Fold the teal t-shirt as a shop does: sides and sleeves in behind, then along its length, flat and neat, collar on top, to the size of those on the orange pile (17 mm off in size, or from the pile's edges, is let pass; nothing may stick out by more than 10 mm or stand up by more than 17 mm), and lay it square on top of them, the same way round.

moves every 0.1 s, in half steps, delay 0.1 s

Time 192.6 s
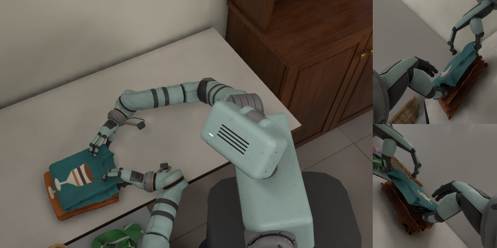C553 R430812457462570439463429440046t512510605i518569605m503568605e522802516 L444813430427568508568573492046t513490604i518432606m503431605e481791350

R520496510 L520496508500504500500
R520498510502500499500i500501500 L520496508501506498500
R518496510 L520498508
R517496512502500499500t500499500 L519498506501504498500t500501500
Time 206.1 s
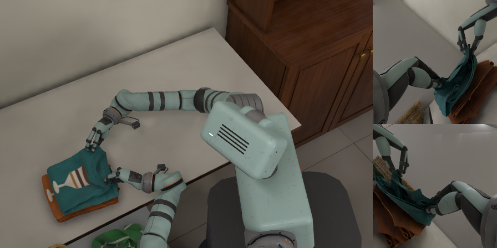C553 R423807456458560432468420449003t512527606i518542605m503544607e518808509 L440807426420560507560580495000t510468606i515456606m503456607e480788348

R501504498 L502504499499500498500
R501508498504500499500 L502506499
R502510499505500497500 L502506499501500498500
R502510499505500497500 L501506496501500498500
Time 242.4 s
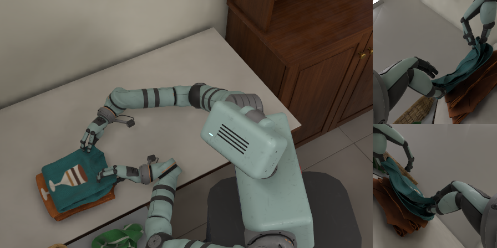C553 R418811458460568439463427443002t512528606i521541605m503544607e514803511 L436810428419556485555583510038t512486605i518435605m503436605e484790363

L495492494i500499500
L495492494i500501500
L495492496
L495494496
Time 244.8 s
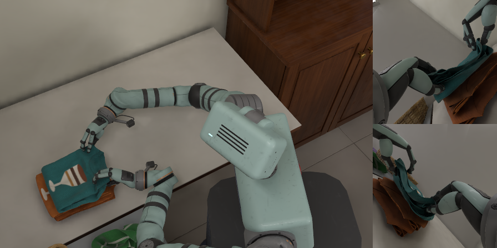C553 R418811458460568439463427443002t512528606i521541605m503544607e514804511 L433810426418557500557582500021t513476604i518443605m504443605e478783355

L504500499501506498500t500498501m500504501
L505498497501506498500t500497500i500504500m500505500
L505498497501506496500t500496500m500505500
L505500497499506496500t499496500i500504500m500505500
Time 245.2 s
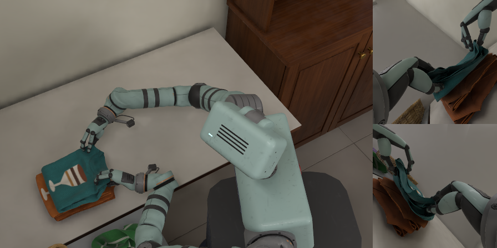C553 R418811458460568439463427443002t512528606i521541605m503544607e514804511 L434811426419559504559581498013t513474604i518447605m504448605e477781353

L505500497t499496500i500504500m500504500
L503500497500502500500t500496500i500504500
L503498497500502500500t500498499i500501500
Lt501493498i500504499m500503499
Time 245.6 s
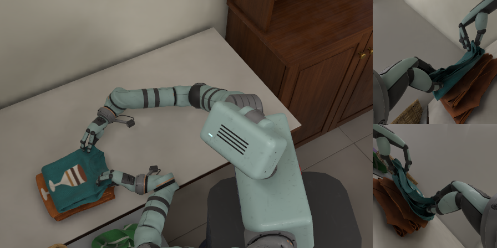C553 R418811458460568439463427443002t512528606i521541605m503544607e514804511 L434811426420560505560580496008t513471605i518450605m504451606e477781352

Lt501488496i500507498m500505498
L502498499t501487496m500505498
Li499506498
Lt501488496
Lm500505498
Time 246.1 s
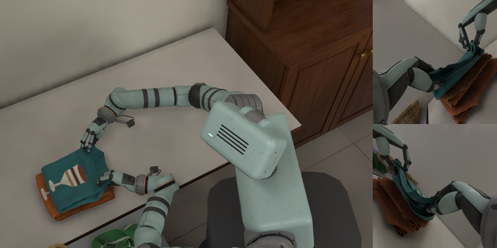C553 R418811458460568439463427443002t512528606i521541605m503544607e514804511 L434811426420560505560580496004t513469604i517452605m503453605e477781352

Li500506498
L503498497
Lt501488496
L502498499
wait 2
R502498499 L502498499i499507497
R501502496 L501502498501500498500
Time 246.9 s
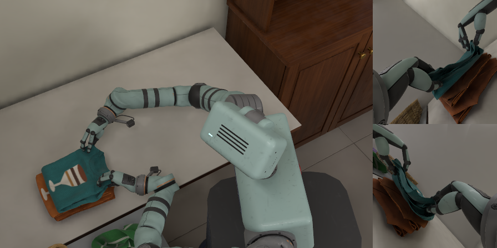C553 R418811458460568439463427443002t512528606i521541605m503544607e514804511 L434812426420560505560580496004t513469604i517452605m503453605e477781352

R501506496502500499500 L501506498e505508497
R501508498 L501508498501500498500e506514495
R499510498502500499500 L501510498
R497512497 L501512498501500498500
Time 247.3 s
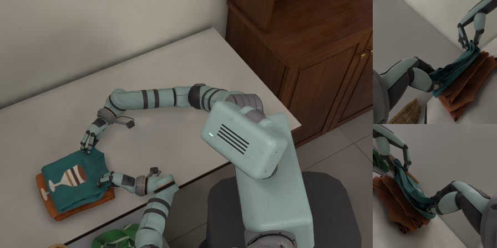C553 R418813458461569440462428442002t512528606i521541605m503544607e513804510 L434814426421561505561579496004t513469604i517452605m503453605e478783352

R499510498502500499500 L499512498
R499510498 L499510498499500498500
R499508498 L501508498
R499508496 L501508498501500498500i500507498
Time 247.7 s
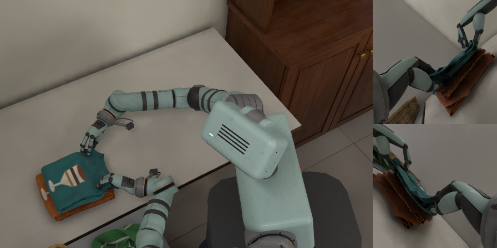C553 R417815458461570440462429441002t512528606i521541605m503544607e513805509 L434816426422562505562579496003t513468604i517451605m503452605e478784352

R499508496502500499500
L499506498
R501508498 L501506498
hold
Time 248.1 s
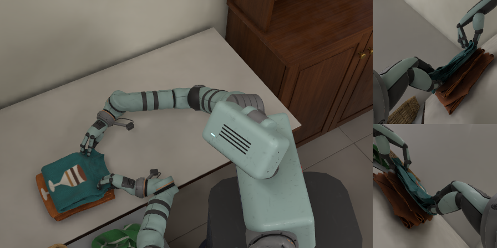C553 R418815458461570441462429441001t512529606i521541605m503545607e513805509 L434817426422562505562578496003t513466604i517450605m503451606e478784352

R503506497 L502504499
R507506498 L506504500
R509506498 L508504500
R513506500 L512504502
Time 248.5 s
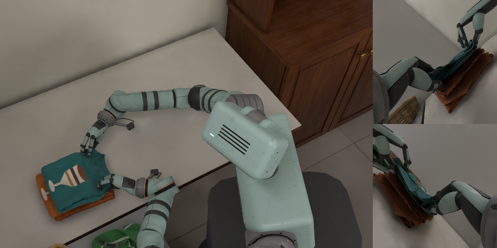C553 R418816458461570441462429441001t512529606i521541605m503545607e513805510 L435817426422562505562578496003t513466604i517449606m503451606e479785352

R515506500 L514504502
R513506500 L514504502
R513506500 L514504502
R513506500 L512502502
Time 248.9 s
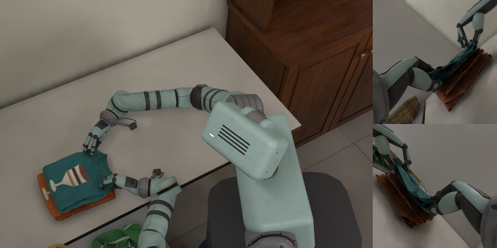C553 R420816458461570441462429441001t512529606i521541605m503545607e516805511 L437817427422562505562579496003t513465603i517449606m503450606e479787352

R513506500 L510502501
R511506499 L510504503
L508504502
R504506499 L506502500
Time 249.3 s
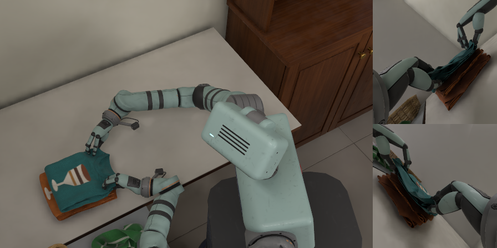C553 R422816458461570441462429441002t512529606i521541605m503545607e517805511 L438817427422562505562579496003t513465603i517449606m503450606e480787352

hold
hold
R506506500
L506504502
R506506500
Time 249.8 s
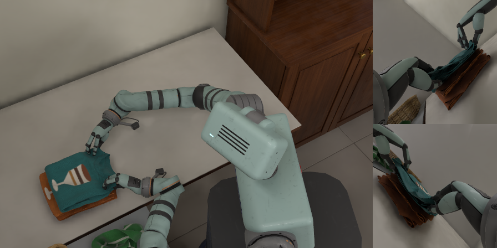C553 R422816459461570440462429441002t512529606i521541605m503545607e518805511 L439817427422562505562578496003t513466604i517449606m503450606e480788352

R506506500 L508502500
R508506500 L510502501
R508506500 L508504502e499496504
R510506501 L510504503
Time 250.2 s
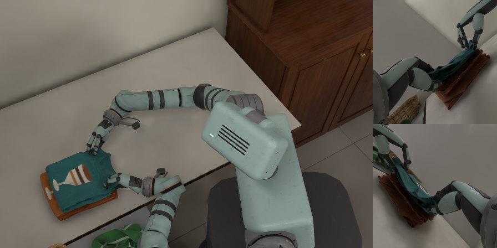C553 R423816459461570440462429441001t512529606i521541605m503545607e518805512 L440817427422562505562579496003t513466604i517449606m503450606e480788353

R510506501 L511502503
R510504501 L511502503
R512504502 L511502503
R512504502 L512502502
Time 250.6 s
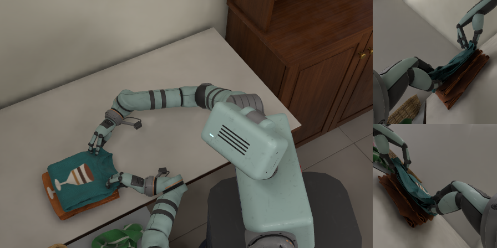C553 R425816459461570440462429441002t512529606i521541605m503545607e520805513 L442817428422562505562578496004t513466604i517449606m503451606e481789353

R513504500 L512502502
R513504500 L512502502
R512504502 L511502503
R512502502 L513500504
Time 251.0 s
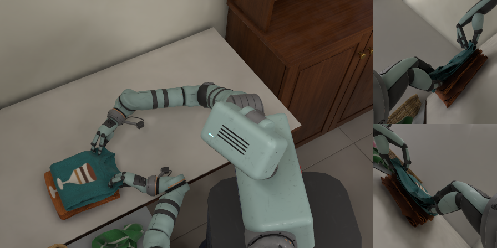C553 R427816460461570441462429441002t512529606i521541605m503545607e522805513 L444817428422562505562578496004t513466604i517450606m503451606e481790353

R510502501 L512500502
R510502501 L512500502
R510502501 L510500501
R510502501 L510500501
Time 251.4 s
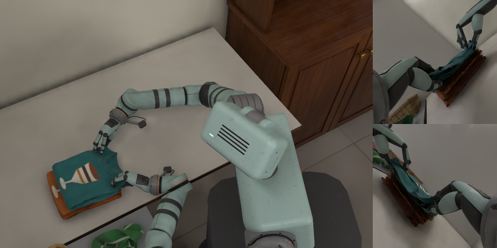C553 R428816460461570441462429441002t512529606i521541605m503545607e524805514 L445817429422562505562578496004t513467604i517450606m503451606e482791354

R508502500 L510500501
R506502500 L508500500
R506502500 L506500502
L506500502
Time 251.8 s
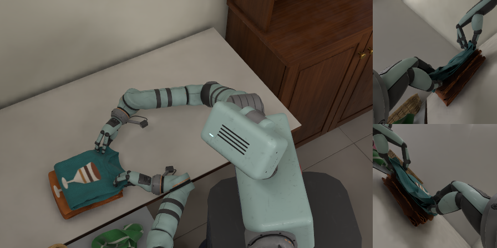C553 R430816461461570441462429441002t512529606i521541605m503545607e525805514 L447817429422562505562578496004t513467604i517450606m503451606e483792354

R504502499
hold
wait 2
R503498497 L502494499
R503492497 L502490499
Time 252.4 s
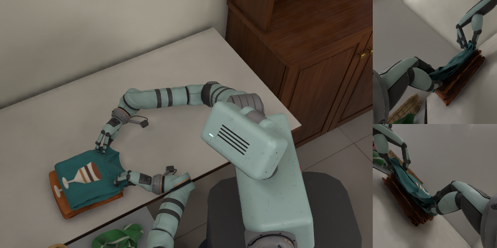C553 R430816461461570441462429441002t512529606i521541605m503545607e525805514 L447817430422562505562578496004t513467604i517450606m503451606e483792354

R502486499 L501482498e494486500
R501480498 L501476498
R501476496 L501474496
R499474496 L499472496t501489496
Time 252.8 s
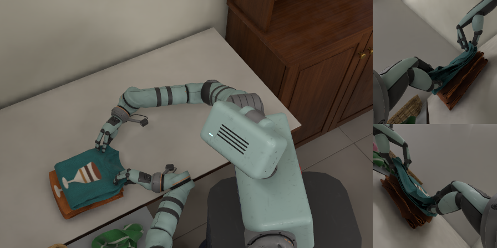C553 R430812461462571441461429441001t512529606i521541605m503545607e524803516 L447813429422563505563578496003t513467604i517451605m503452606e482790354

R497472495 L497470497501500498500
R495470494 L495470496
R493468494 L493468494499502498500
R493466494502502499500 L492466493499502496500e484472491
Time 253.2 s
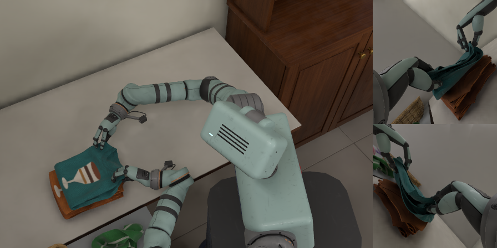C553 R428806460462571441461430440001t512529606i521541605m503545607e522800517 L445807429423564506564577495003t513467604i517451605m503452606e480788352

R492464493 L490464493501502496500e484470491
R490464493502502499500 L488462492501502496500e486472490
R488464492 L486464490499500496500e489472488
R486466490502502499500 L486464490500500494500
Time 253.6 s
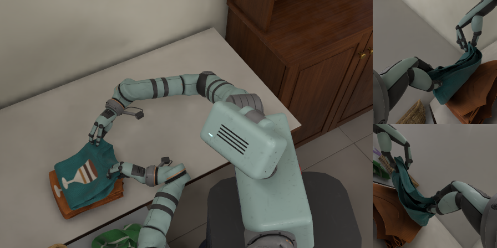C553 R426800459462572443460431440001t512529606i521541605m503544607e519795519 L443800428426567507566575495003t513467604i517451605m503452606e477781350

R486466492 L486466492500502494500
R484466491502502499500e474474503 L484466491
R483468488e472472502 L480466490499500496500
R481468488502502501500 L479464487499500496500
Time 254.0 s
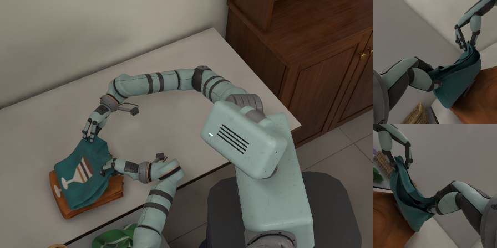C553 R422793457462574444458433439001t512529606i521541605m503544607e513788520 L439793426428569507569572494003t513467604i517451605m503452606e475776347

R479466487502504501500 L479466487499502496500
R479468487 L477468487e490464484
R479468487501502498500 L477468487501500496500e492464485
R477470487502502499500 L475470486501500496500e492466485
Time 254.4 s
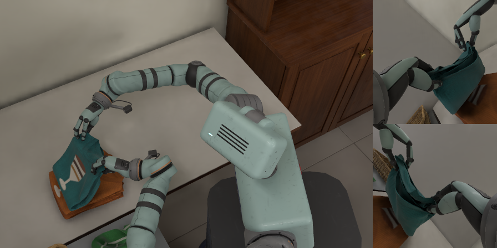C553 R417787455461575446457433439001t512528606i521541605m503544607e507784519 L433787424431572507571570493003t513467604i517451605m503452606e473769344

R475472486502502499500 L475472486499502496500e494468484
R473474486502502499500 L473474486499502496500e495472482
R474474484502502499500 L472474483499502496500e497470482
R472476483502502499500 L472476483499502496500e497472482
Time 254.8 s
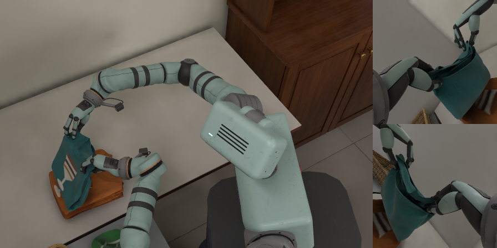C553 R410782452462576448455435439001t512528606i521541605m503544607e501779517 L427782421434574507574567492003t513467604i517451605m503452606e472762340

R472476483504502499500 L470474483499502496500
R474478484505502497500 L472476483501502496500
R475478484 L474478484501500496500
R477480485 L475480486499500496500
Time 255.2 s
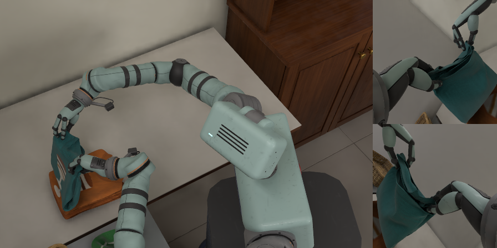C553 R404778449463578450453438437001t512528606i521541605m503544607e493776513 L420777417436577508576564491003t513467604i517451605m503452606e471757336

R479480487502502499500 L479482487
R481480488 L481482488501500498500
R483480487 L483480488501500496500
R483480487502502501500 L481480486
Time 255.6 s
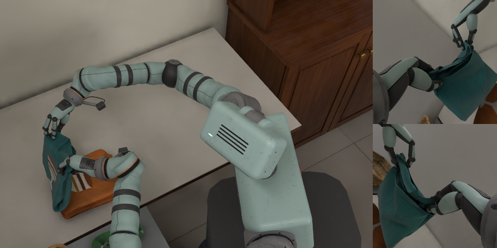C553 R398774446463579451452439437001t512528606i521541605m503544607e488773509 L415774415438578508578562491003t513467604i517451605m503452606e471754335

R483482488502502499500 L481482486499500498500e500482494
R483484488 L483482488e501482496
R484482489502502501500 L484484489501500498500e501488498
R488482490502502501500 L486484490501500498500m501506498
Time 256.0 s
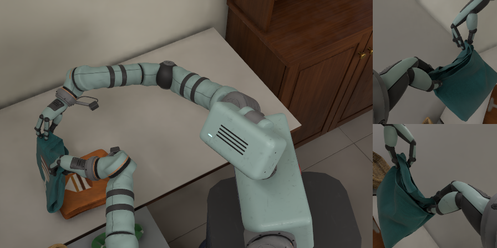C553 R393771444463580453451440437001t512528606i521541605m503544607e484771505 L409770413440580508579560490003t513467604i517451605m503452606e472750333

R490486491 L490486491
R492488491 L492488493501500498500
R495490494502500501500 L495492494
R497492497 L497492495i500508497
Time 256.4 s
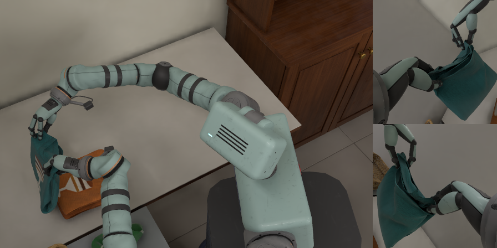C553 R391769442464581453451441436001t512528606i521541605m503544607e482769503 L407768411442581508580559490003t513467604i517451605m503453606e472749333

hold
Lm500506497
hold
hold
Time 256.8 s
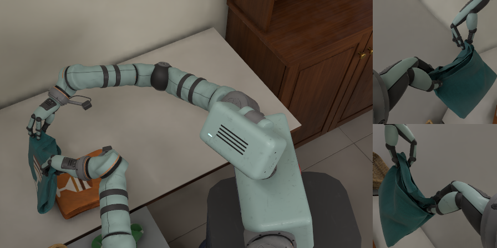C553 R391769442464581454451441436001t512528606i521541605m503544607e482769503 L407768411441581508580559490003t514468604i518451605m503453606e472749333

hold
hold
hold
hold
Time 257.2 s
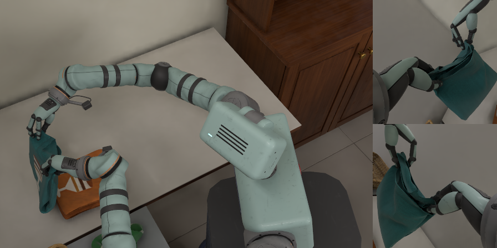C553 R391769442464581454451441436001t512528606i521541605m503544607e482769503 L407768411441581508580559490003t513468604i518451605m503453606e472749333

hold
hold
hold
hold
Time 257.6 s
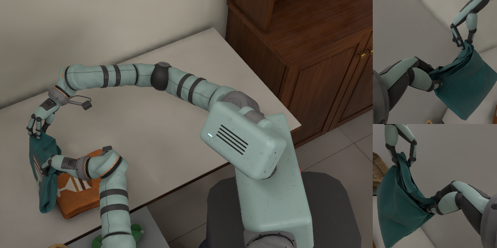C553 R391769442464581454451441436001t512528606i521541605m503544607e482769503 L407768411441581508580559490003t513468604i518451605m503453606e472749333

R501498496 L502500499
R499500496 L504504499499500498500
R498504493500502500500 L504508499
R494506492 L504510499499500496500
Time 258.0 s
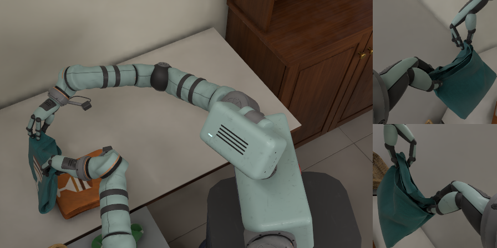C553 R390770442463581454450441436001t512528606i521541605m503544607e481770502 L407769411442581507581558490003t513468604i518451605m503453606e472750333

R492508491 L506514500
R492508491498502501500 L506516500499500496500
R493510494 L506516500
R495510494 L506514502501500498500
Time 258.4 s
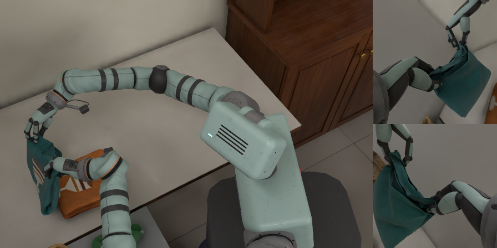C553 R387772441463580453450440438001t512528606i521540605m503544607e480771500 L408774412445583507583555490003t513468604i518451605m503453606e471752334

R497508495499502502500 L506512502501500498500
R499508496 L504510499501500498500
R499510496499502502500 L506512500501500498500
R499512496498502501500 L506514500
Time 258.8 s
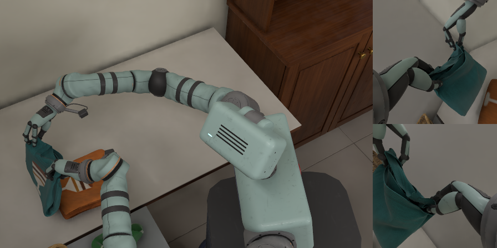C553 R386775440462579453450439438001t512528606i521540605m503544607e480773499 L408777412446584507583554490003t513468604i518451605m503453606e471754334

R499512496 L506512500
R499510496499500502500 L506510500e499502504
R499508496499500502500 L504510499499500498500
R501506496498502501500 L504508499
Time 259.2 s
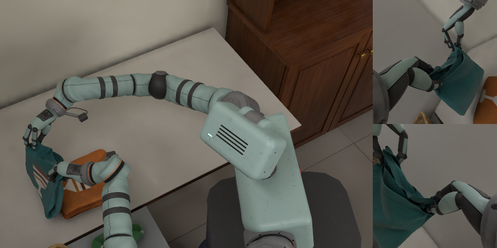C553 R386778439461579452450438439001t512528606i521540605m503544607e480776498 L409780413447584507584554490003t513468604i518451605m503453606e471754334

R501504496 L504504499
R503502497499500502500 L505500497
R503498497 L503498497
hold
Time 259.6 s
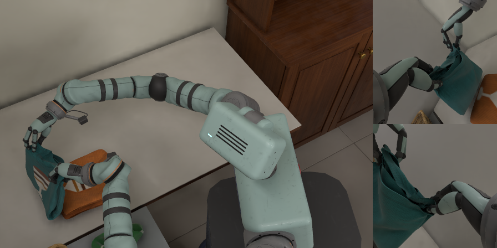C553 R385780439460578451450437441001t512528606i521540605m503544607e480777498 L409782413447585506584553490003t514468604i518451605m503453606e471755334

hold
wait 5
R506498500 L506498500
R512500502 L510500501501500502500
R517502505 L514502502
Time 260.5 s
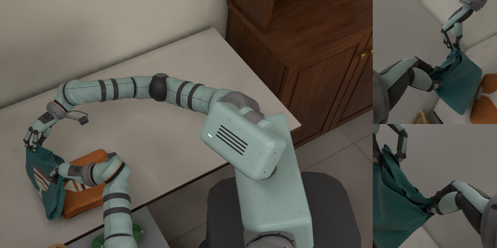C553 R386780439460578452450437441001t512528606i521540605m503544607e481778499 L410782413447584507584553490003t513468604i518451605m503453606e471756335

R521504506 L518504503501500504500
R522504509 L520504504
R524506509 L520506504501500504500
R526506510 L522508504501500504500
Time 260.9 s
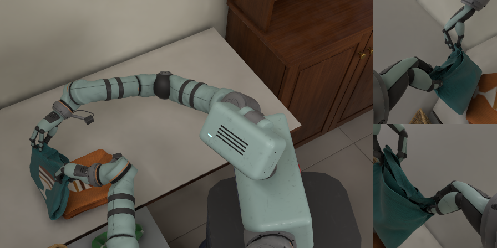C553 R390782441459578452450437441001t512528606i521540605m503544607e485779503 L413784414445583507582556490003t513468604i518451605m503453606e471758335

R530510511 L523510507501500504500
R531512514500498500500 L524512509500498506500
R531512514498498501500e524510518 L526514510500498506500e502516513
R531514514498498501500 L526516510500498506500e502514513
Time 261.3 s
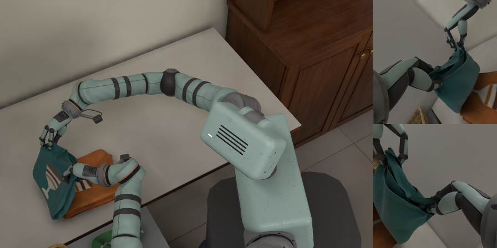C553 R397785445459577451451436441001t512528606i521540605m503544607e490781508 L418787416441580507580559491003t513468604i518451605m503453606e472762337

R534516512 L526518510500498506500
R531518514499498502500 L525518507502498507500
R528518512499496502500 L525518507502498507500
R528520511498496501500 L524520509500498506500
